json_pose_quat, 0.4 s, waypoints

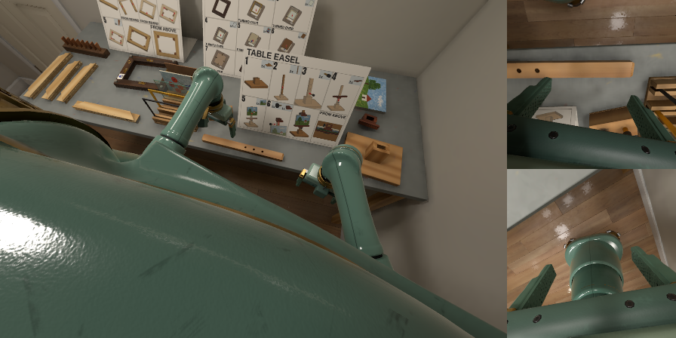R 345 -50 894, 0 0 -100, 0 -100 0, 110. L 397 361 894, 0 0 -100, 0 100 0, 110. Base. Head 30 66. Camera 75 30 1515, 35 20 -91, 50 -87 0
{"right": {"position": [0.345, -0.050, 0.894], "rotation": [0.000, 1.000, 0.000, 0.000], "gripper": 0.110}, "left": {"position": [0.397, 0.361, 0.894], "rotation": [0.001, 0.000, -1.000, 0.000], "gripper": 0.110}, "base": [0.000, 0.000, 0.000], "head": [0.519, 1.155]}

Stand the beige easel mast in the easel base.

{"right": {"position": [0.345, -0.050, 0.869]}, "left": {"position": [0.397, 0.361, 0.870], "rotation": [0.000, 0.000, -1.000, 0.000]}}
